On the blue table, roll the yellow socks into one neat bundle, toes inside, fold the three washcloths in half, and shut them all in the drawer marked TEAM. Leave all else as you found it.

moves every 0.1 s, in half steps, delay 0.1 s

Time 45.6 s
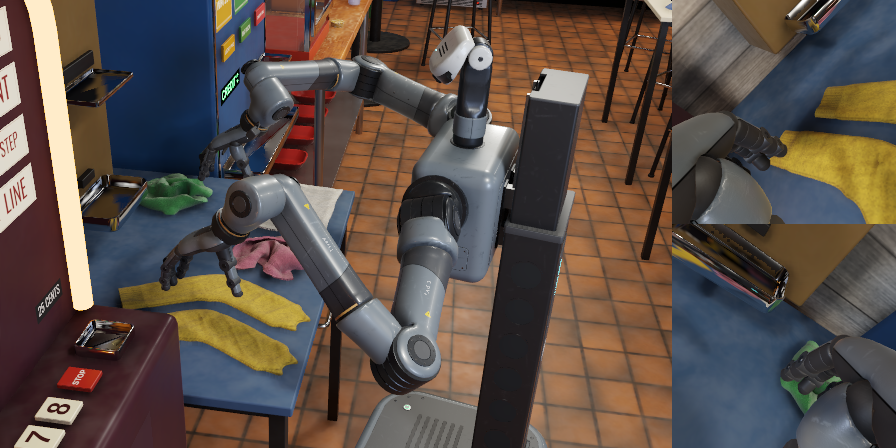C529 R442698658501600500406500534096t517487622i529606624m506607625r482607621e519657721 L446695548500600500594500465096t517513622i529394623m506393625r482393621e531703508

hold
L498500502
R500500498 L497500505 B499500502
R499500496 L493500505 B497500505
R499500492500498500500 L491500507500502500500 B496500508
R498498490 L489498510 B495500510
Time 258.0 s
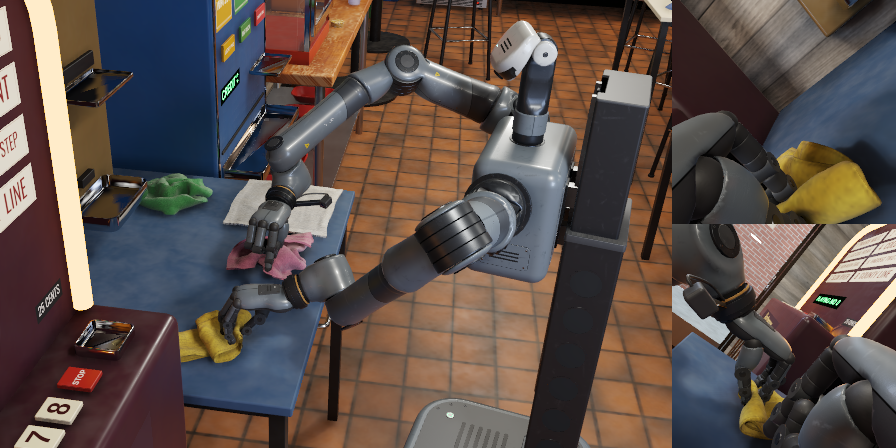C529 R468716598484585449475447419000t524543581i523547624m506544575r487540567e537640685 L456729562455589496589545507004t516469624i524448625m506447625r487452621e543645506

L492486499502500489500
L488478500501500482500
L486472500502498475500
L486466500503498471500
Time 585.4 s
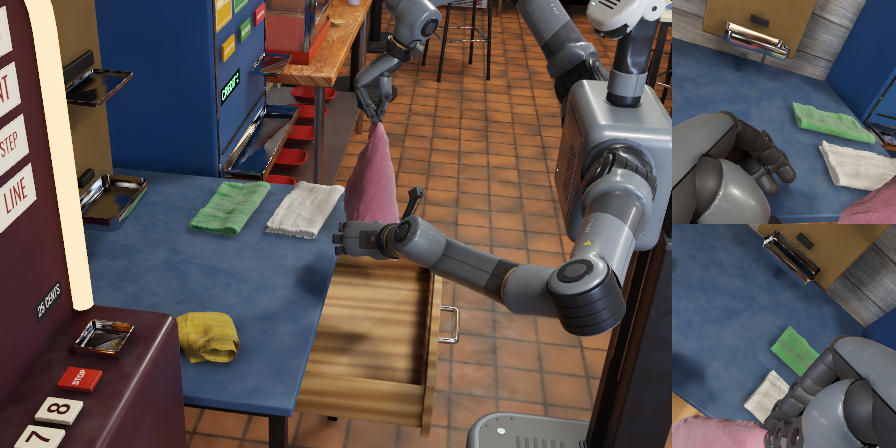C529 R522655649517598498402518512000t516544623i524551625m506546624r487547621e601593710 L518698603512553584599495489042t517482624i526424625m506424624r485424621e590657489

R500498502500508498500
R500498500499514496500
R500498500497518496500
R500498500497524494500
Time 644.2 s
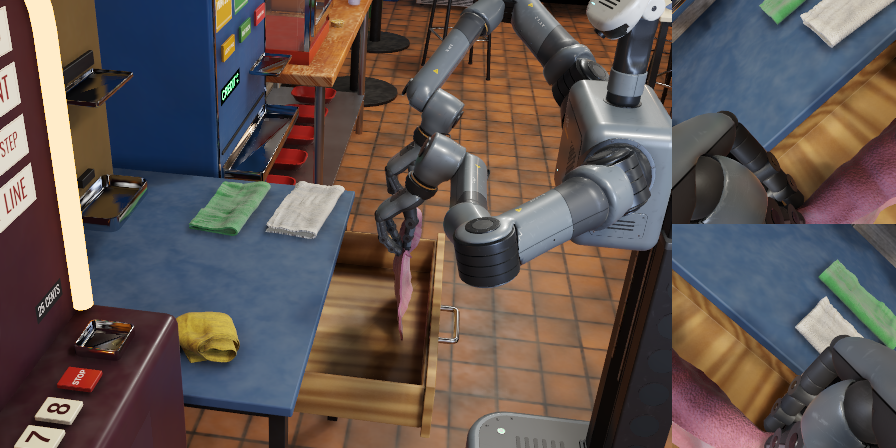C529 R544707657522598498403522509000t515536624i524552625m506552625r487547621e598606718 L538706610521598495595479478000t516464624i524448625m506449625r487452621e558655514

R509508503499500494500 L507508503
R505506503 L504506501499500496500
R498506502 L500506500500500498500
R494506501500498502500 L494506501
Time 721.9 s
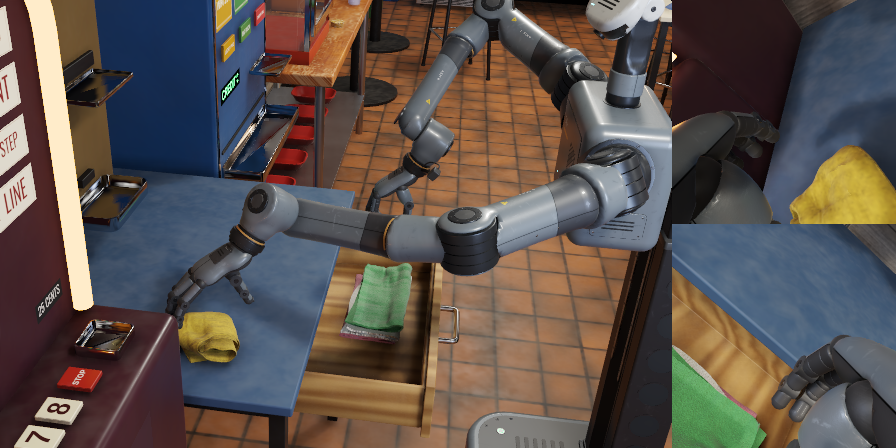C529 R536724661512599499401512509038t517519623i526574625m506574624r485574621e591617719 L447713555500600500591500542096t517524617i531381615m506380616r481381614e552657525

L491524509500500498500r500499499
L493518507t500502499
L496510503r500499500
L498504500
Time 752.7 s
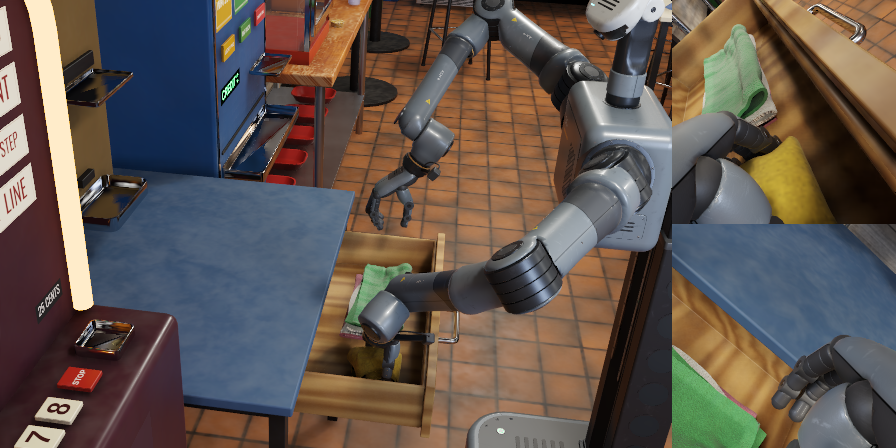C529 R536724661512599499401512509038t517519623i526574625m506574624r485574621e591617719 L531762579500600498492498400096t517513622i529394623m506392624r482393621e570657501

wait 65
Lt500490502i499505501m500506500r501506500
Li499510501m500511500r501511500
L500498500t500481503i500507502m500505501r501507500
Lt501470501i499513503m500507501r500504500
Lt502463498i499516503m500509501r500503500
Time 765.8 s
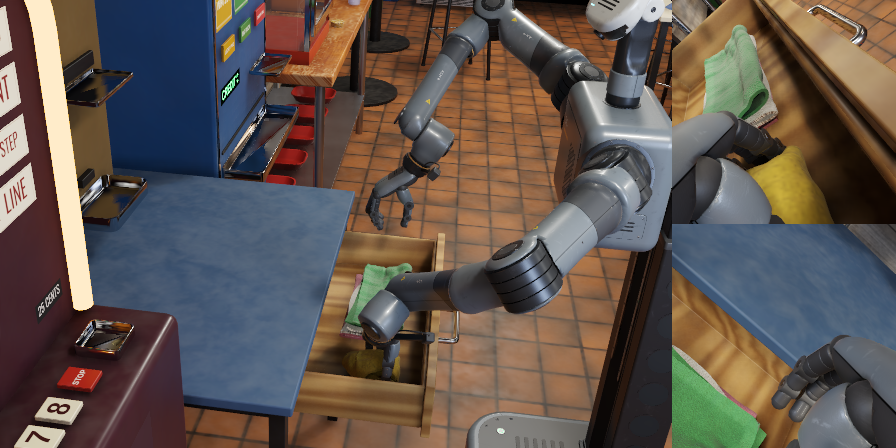C529 R536724661512599499401512509038t517519623i526574625m506574624r485574621e591617719 L531761579500600498492498400096t517512622i529396624m506393625r482394621e570657501

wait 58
Lt500501500i500496499
Lt500508497i501489495m500495497r500498499
Lt500516491i502484491m500489493r499492495
Lt500520487i502482487m500480486r498485490
Lt500517488i502486488m500485488r498483488
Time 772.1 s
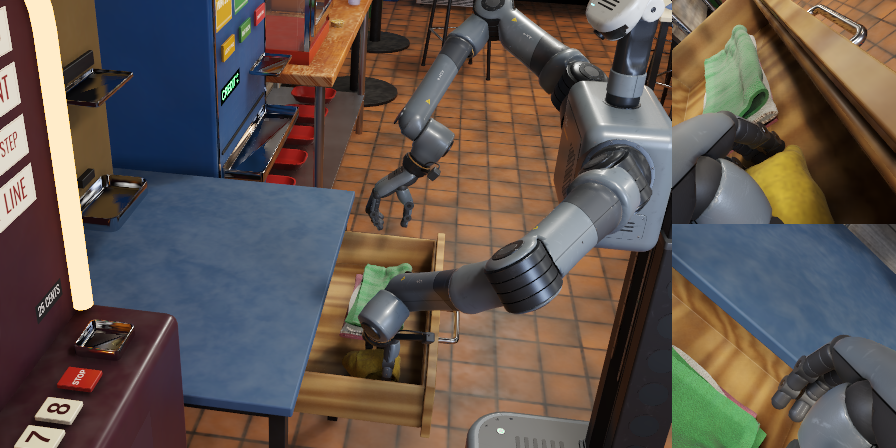C529 R536724661512599499401512509038t517519623i526574625m506574624r485574621e591617719 L531761579500600498492498400096t517520619i530386620m506388622r482390620e570657501

Lt500510491i501489490m500490491
Lt500505496m500493495r499492494
Lm500495497r499494494
hold
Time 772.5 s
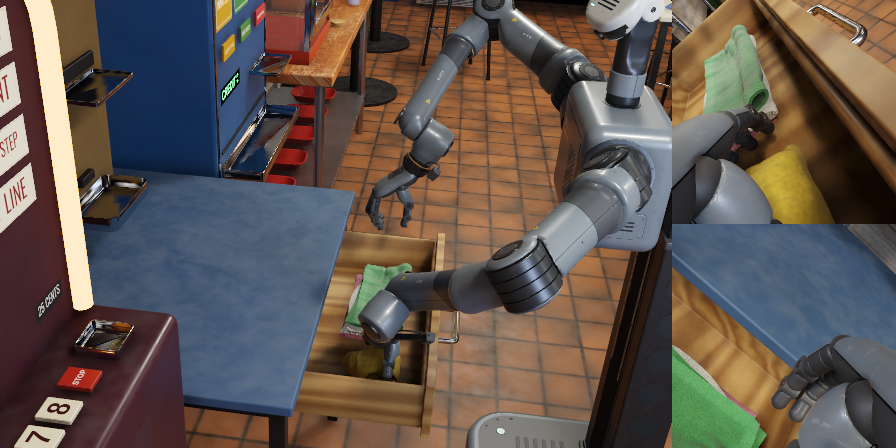C529 R536724661512599499401512509038t517519623i526574625m506574624r485574621e591617719 L531761579500600498492498400096t517536607i532371607m506372609r480374608e570657501

L500494500
L500486500r500499499
L500478500
L500470500
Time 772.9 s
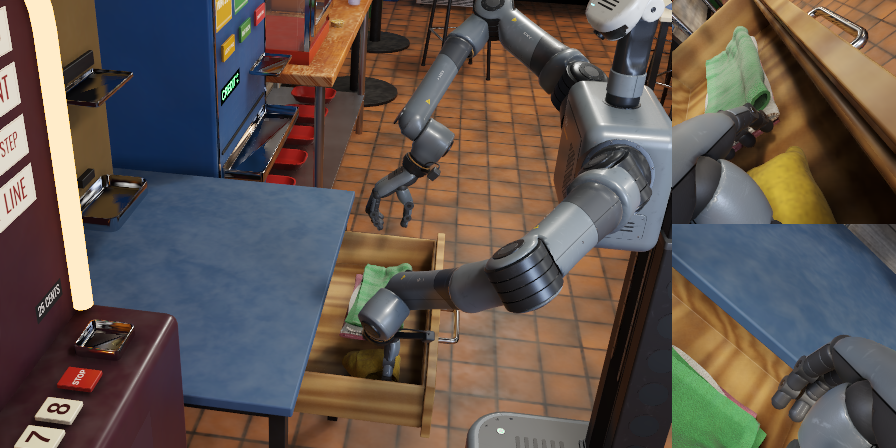C529 R536724661512599499401512509038t517519623i526574625m506574624r485574621e591617719 L531759579500600498492498400096t517536607i532370606m506369608r480369604e571656500

L500462502
L500458502
L500456500
L498456500
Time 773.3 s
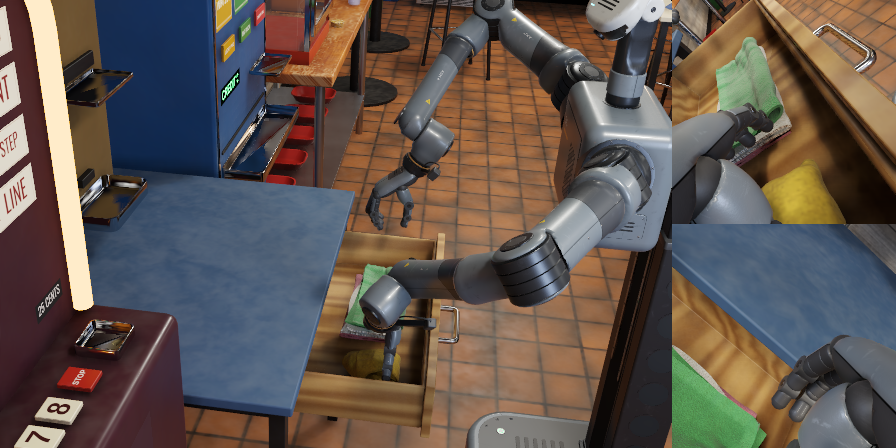C529 R536724661512599499401512509038t517519623i526574625m506574624r485574621e591617719 L531751579500600498492498400096t517536607i532370606m506369608r479369604e572651498

L500458502
L500462502
L500468502e503476495
L500476500
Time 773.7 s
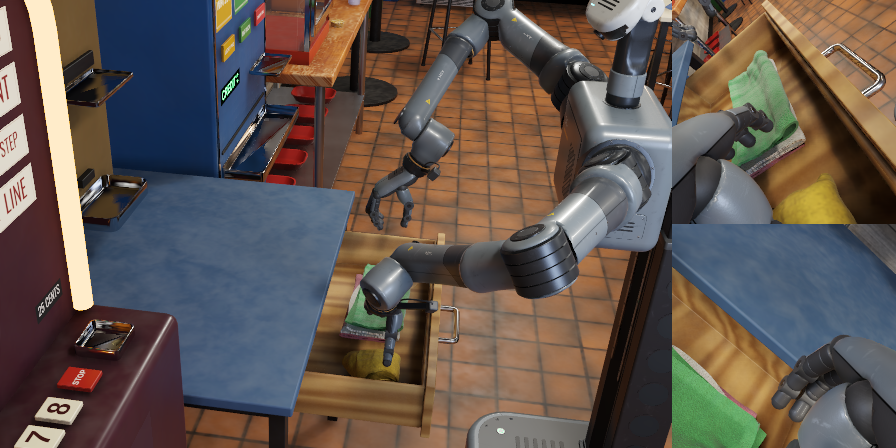C529 R536724661512599499401512509038t517519623i526574625m506574624r485574621e591617719 L531743579500600498491498400096t517536607i532370606m506369608r479369604e574646497

L500486500
hold
hold
L500498498
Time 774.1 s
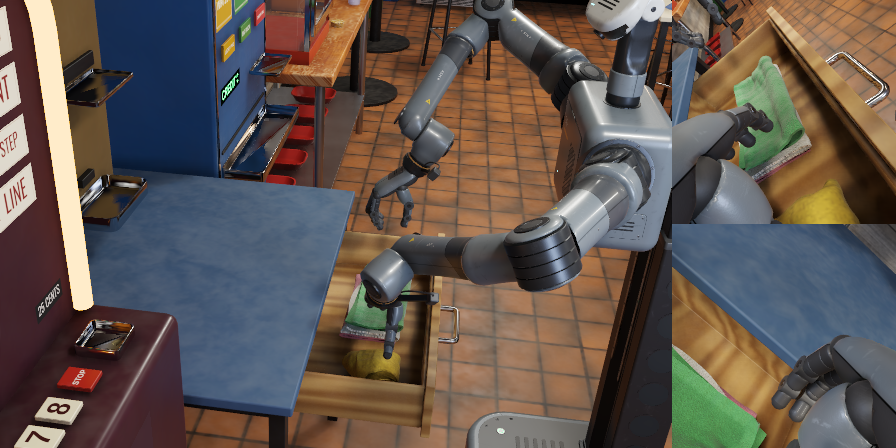C529 R536724661512599499401512509038t517519623i526574625m506574624r485574621e591617719 L531740579500600498491498400096t517536607i532370606m506369608r479369604e574645496

L499492492
L499486482500498500500
L498478472500496500500
L498472462500494500500
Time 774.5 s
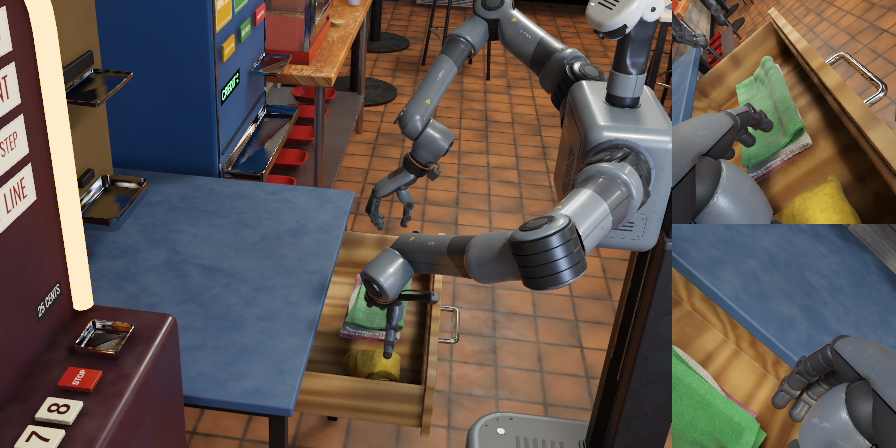C529 R536724661512599499401513509038t517519623i526574625m506574624r485574621e591617719 L531737575500600498493498400096t517536607i532370606m506369608r479369604e577643495

L499466454498494500500
L498462450498492500500
L498460450498492500500
L496462450498494498500
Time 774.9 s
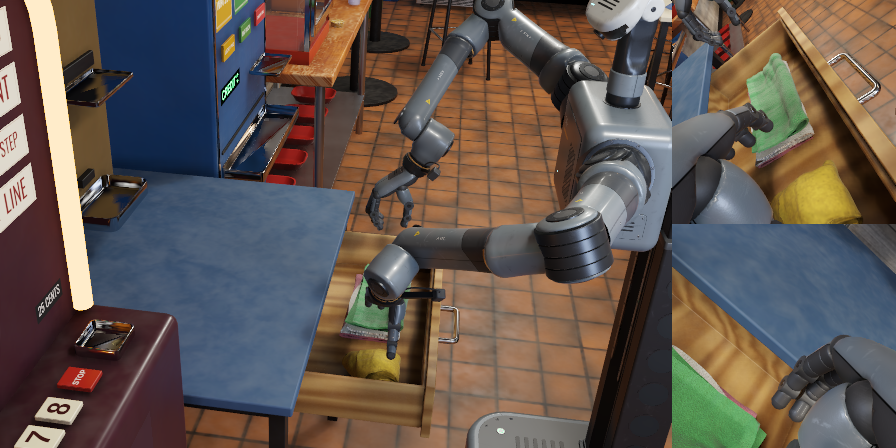C529 R536724661512599499401512509038t517519623i526574625m506574624r485574621e591617719 L530729565499600497498497400096t517536607i532370606m506369608r479369604e585636491

L496462450498494498500
L496462450498492500500
L497464454500494500500
L498468460500496498500
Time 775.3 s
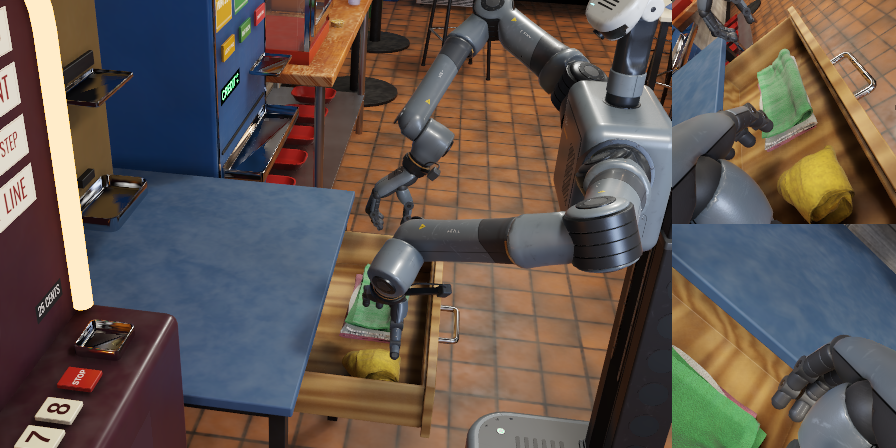C529 R536724661512599499401512509038t517519623i526574625m506574624r485574621e591617719 L529721554500600496503496400096t517536607i532370606m506369608r479369604e593631488

L497476468498496498500
L498482476498496500500
L500490488
hold
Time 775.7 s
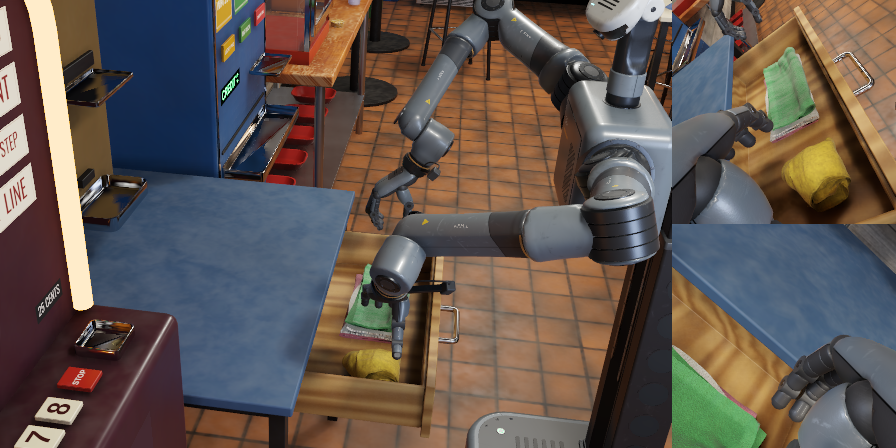C529 R536724661512599499401513509038t517519623i526574625m506574624r485574621e591617719 L529718549500600495505495400096t517536607i532370606m506369608r479369604e596628488

hold
hold
L500500498 B496500499
B483500499
B468500500
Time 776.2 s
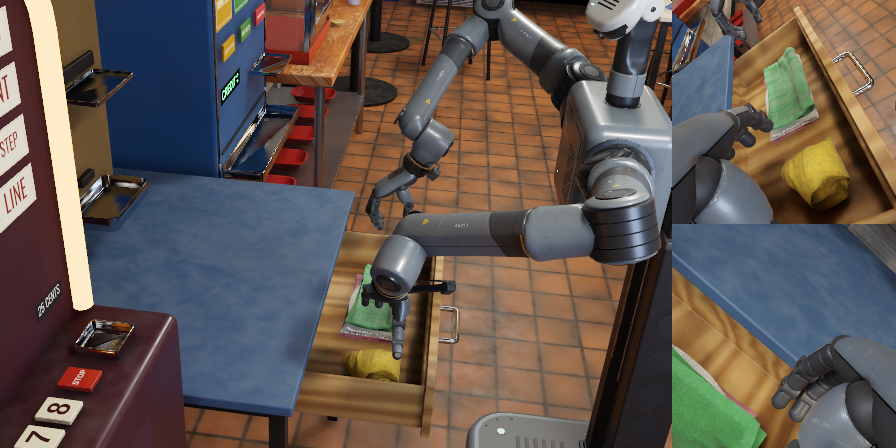C529 R537724661513599499401513509038t517519623i526574625m506574624r485574621e594617719 L530718548500600495505495400096t517536607i532370606m506369608r479369604e599628487

B456500501
B452500502
B458500502
B471500502
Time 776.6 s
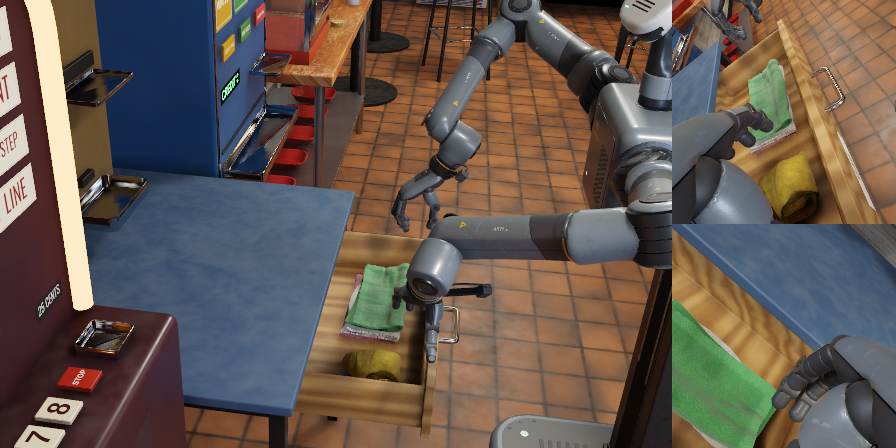C529 R557724659512599499401512509038t517519623i526574625m506574624r485574621e612617716 L549717546500600495505495400096t517536607i532370606m506369608r479369604e617628485

B487500501
hold
hold
hold
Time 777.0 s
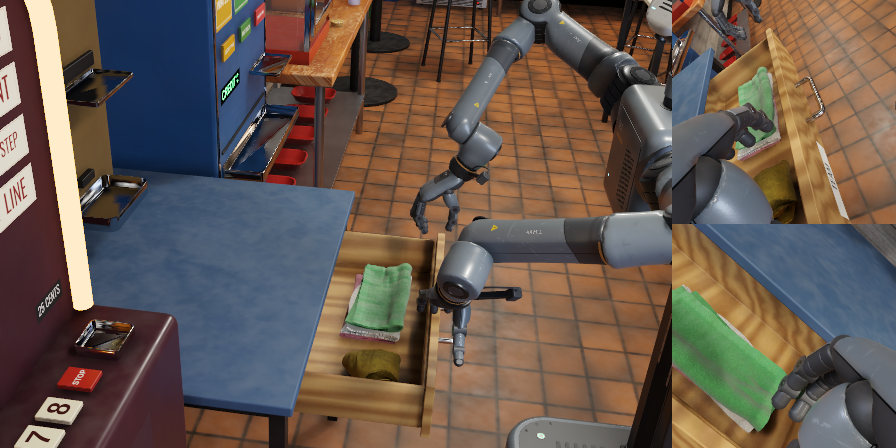C529 R561724658512599499401512509038t517519623i526574625m506574624r485574621e615617715 L554717545500600495505495400096t517536607i532370606m506369608r479369604e621628484

hold
hold
hold
hold
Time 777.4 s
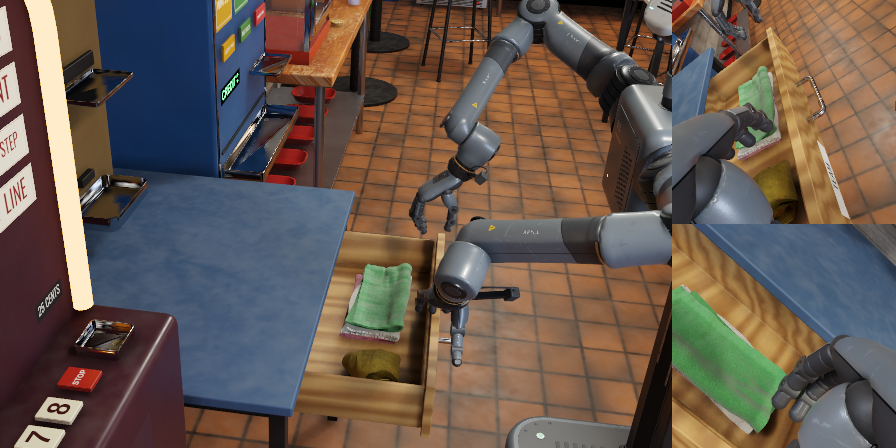C529 R561724658512599499401512509038t517519623i526574625m506574624r485574621e615617715 L554717545500600495505495400096t517536607i532370606m506369608r479369604e621628484

hold
hold
hold
Rt515508501i501510500m500505502r500501500
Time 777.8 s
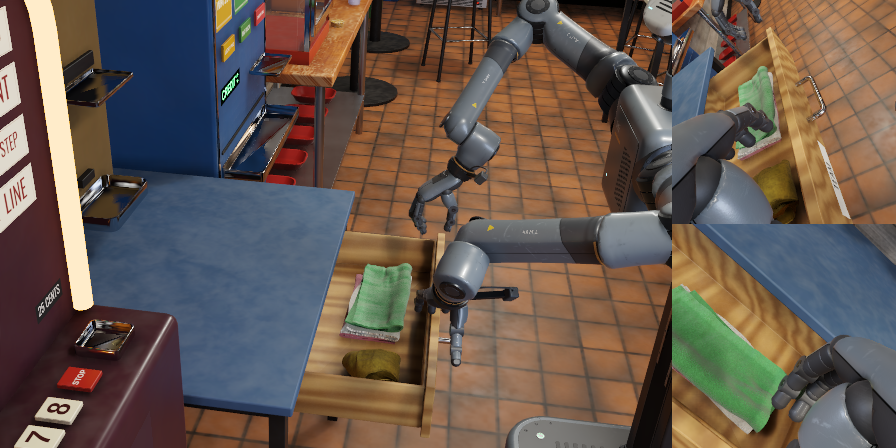C529 R561724658512599499401512509038t517519623i526574625m506574624r485574621e616617716 L554717545500600495505495400096t517536607i532370606m506369608r479369604e621628484

Rt540525494i503532496m500525504r499513502
Rt552546478i505553485m500550498r497538498
Rt538561462i506553476m500564482r495554487
Rt504563456i504535479m500555473r495554476
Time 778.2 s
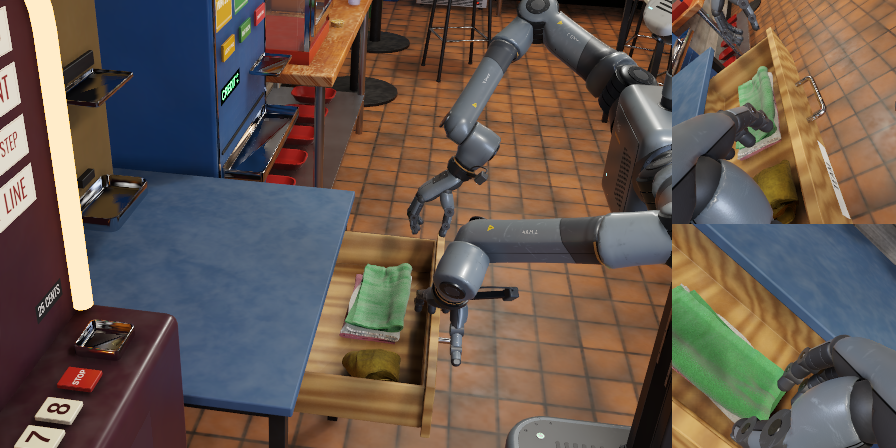C529 R561724658512599499401512509046t564549613i530614618m506610627r483598622e616617716 L554717545500600495505495400096t517536607i532370606m506369608r479369604e621628484

Rt487543469i502515488r496534479
Rt487520486i501506494m500508493r499510493
Rt495502500i498484511m500493506
Rt500489512i493433514m500449523r503475516
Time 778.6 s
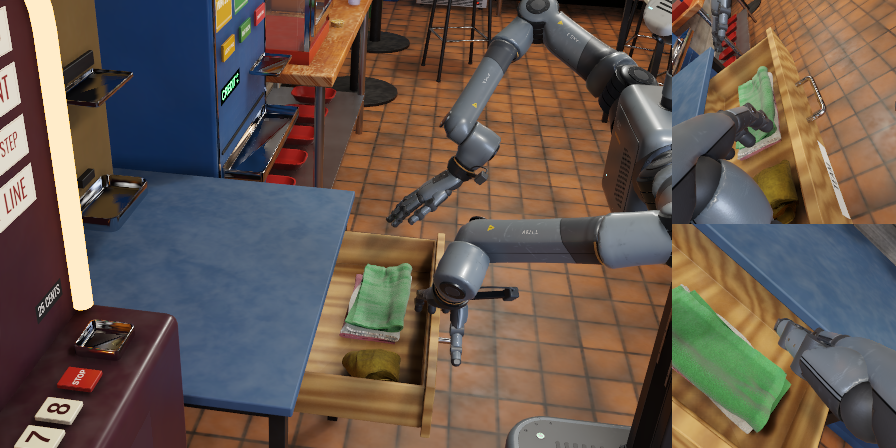C529 R561724658512599499401512509027t561601575i533639601m506650605r479639602e616617716 L554717545500600495505495400096t517536607i532370606m506369608r479369604e621628484

Rt493477520i492406484m500404502r507424510
Rt480469522i494424453m500401456r508402472
Rt478475516i498466449m500439443r506425446
Rt483484508m500482458
